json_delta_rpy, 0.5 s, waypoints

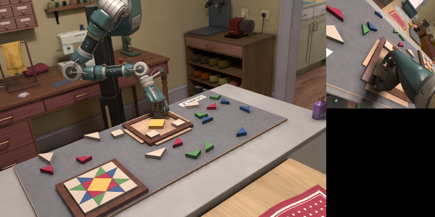R 262 -250 29, 0 0 -100, 75 -66 0, 29, tips 16 16 107, 16 77 107, 6 44 73, -10 40 64, -22 40 57. Base. Camera 631 -1502 664, -25 87 -42, 97 23 -9

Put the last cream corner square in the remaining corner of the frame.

{"arm": {"position": {"x": -119.1, "y": -148.8, "z": 17.5}, "rotation": {"roll": -0.1, "pitch": 0.3, "yaw": -4.4}, "grip": 0.34, "thumb": {"thumb_x": 0.0, "thumb_y": -2.0, "thumb_z": 2.0}, "index": {"index_x": -0.8, "index_y": 2.8, "index_z": 2.0}, "middle": {"middle_x": 0.0, "middle_y": -0.3, "middle_z": 0.6}, "ring": {"ring_x": 0.0, "ring_y": 0.0, "ring_z": 2.0}, "little": {"little_x": 0.5, "little_y": -1.0, "little_z": 2.7}}}
